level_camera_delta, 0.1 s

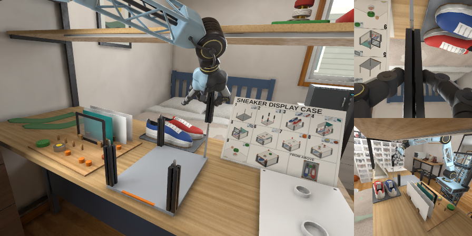R 143 150 694, 23 73 64, -92 -5 38, 19, tips 0 -23 175, 30 104 173, 0 19 177, -30 95 176. Base. Camera 421, 2 31 95, 100 -6 0

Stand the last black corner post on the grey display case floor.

R499505501500500500485t500523489i500504497m500465482r500500500
